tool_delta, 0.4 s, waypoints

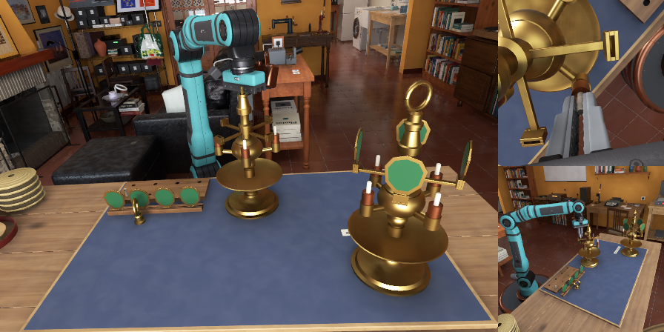R -31 305 859, -1 100 -1, -76 0 65, 7. Base. Camera 1405, -4 47 88, 100 8 0

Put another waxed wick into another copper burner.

R499500512 B500500500
